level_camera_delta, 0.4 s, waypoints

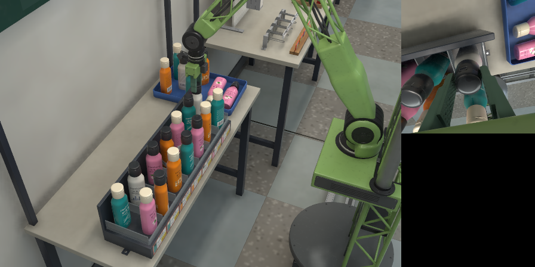R -17 1146 1555, 0 100 0, 39 0 92, 39. Base. Camera 1374, 0 67 74, 100 0 0

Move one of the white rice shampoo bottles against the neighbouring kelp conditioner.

R503486499500501500491
